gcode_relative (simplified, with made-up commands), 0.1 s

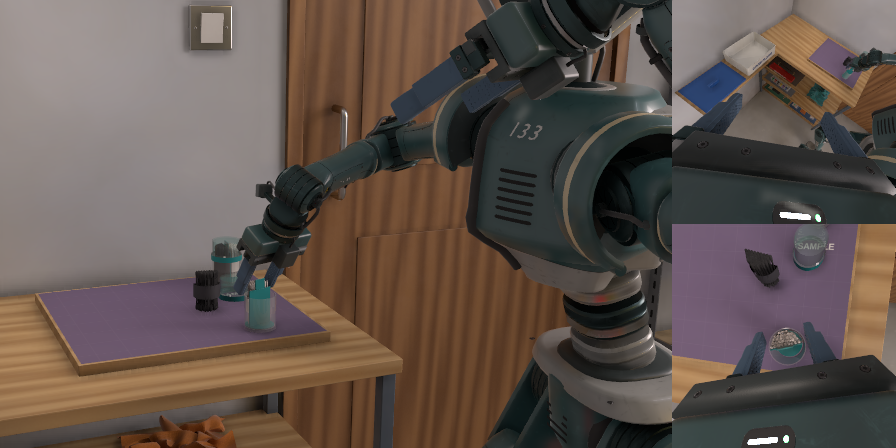R 371 -422 94, 25 -45 -86, -87 -49 1, 53. L 340 363 498, 53 -61 -59, -76 -65 -2, 110. Base. Camera 653 1216 608, -24 -94 -24, -97 24 3

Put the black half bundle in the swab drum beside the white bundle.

T1 G91 G1 X-0.1 Y0.0 Z12.8 A0.0 B0.0 C0.0 S60.4
